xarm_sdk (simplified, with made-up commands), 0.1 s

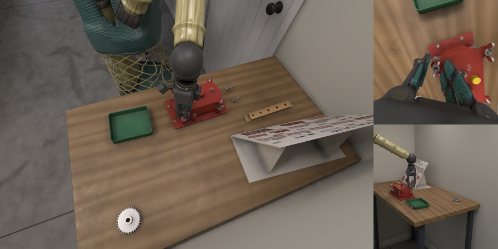R 368 -771 108, -1 0 -100, 20 98 0, 34. Base. Camera 370 -1129 672, 1 47 -88, 100 4 4
arm.set_servo_cartesian([367.8, -770.6, 108.5, -179.8, -0.4, 168.6])
arm.set_gripper_position(258)
base.move(0.0, 0.0, 0.0)

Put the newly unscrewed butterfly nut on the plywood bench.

arm.set_servo_cartesian([368.1, -770.3, 108.6, -179.7, -0.4, 168.6])
arm.set_gripper_position(0)
